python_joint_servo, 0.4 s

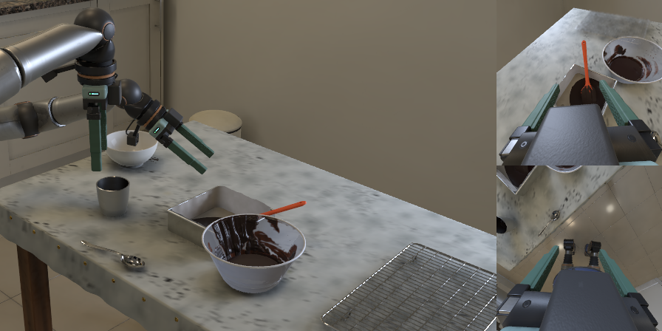R joints 142 -9 -117 54 -30 98 -126, 407 54 1081, 0 0 -100, 0 -100 0, 80. L joints 59 62 -40 98 64 -63 16, 605 348 936, 77 -16 -62, -20 -98 0, 80. Torso joints 206. Camera 559 -1160 1628, 9 90 -42, 100 -7 5
right.servo_j([2.474, -0.160, -2.047, 0.944, -0.520, 1.705, -2.195])
right.gripper.move(0.080)
left.servo_j([1.027, 1.087, -0.700, 1.709, 1.125, -1.094, 0.276])
left.gripper.move(0.080)
torso.move(0.206)

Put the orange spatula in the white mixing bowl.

right.servo_j([2.473, -0.160, -2.047, 0.943, -0.520, 1.706, -2.196])
left.servo_j([1.030, 0.974, -0.723, 1.602, 1.034, -1.008, 0.261])
left.gripper.move(0.066)
